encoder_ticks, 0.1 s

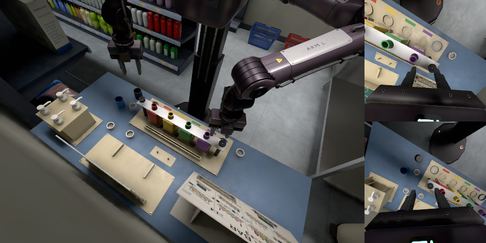R joints 119 30 -127 117 -61 13 -42, 413 -126 263, -1 -1 -100, -56 83 0, 49. L joints 89 62 -107 107 -73 -6 158, 429 294 181, 0 -1 -100, -41 91 -1, 47. Torso joints 890. Base. Camera 765 307 719, -48 -25 -84, -53 85 4
3406,2390,605,3383,1359,2199,1574,49,3062,2757,832,3271,1218,1985,3850,47,890,0,0,2048

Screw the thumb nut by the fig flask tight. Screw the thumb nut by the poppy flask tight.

3323,2298,566,3306,1434,2144,1411,49,3050,2789,827,3247,1233,1980,3856,47,891,0,0,2048
